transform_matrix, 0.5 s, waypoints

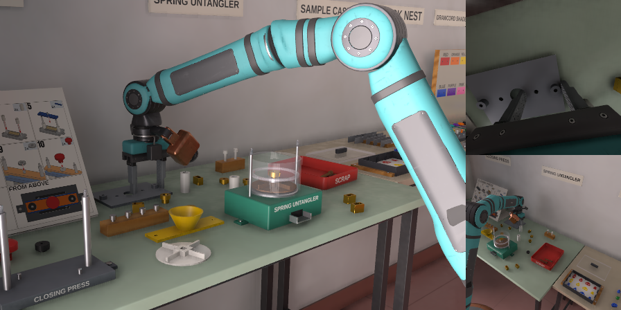R 859 245 14, 0 -1 -100, -4 -100 1, 67. Camera -207 982 396, 70 -68 -23, -69 -72 2
matrix: 0.999 -0.039 0.001 0.859 -0.039 -0.999 -0.005 0.245 0.001 0.005 -1.000 0.014; gripper: 0.067

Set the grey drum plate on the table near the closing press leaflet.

matrix: 0.999 -0.040 0.001 0.860 -0.040 -0.999 -0.004 0.245 0.001 0.004 -1.000 0.013; gripper: 0.082
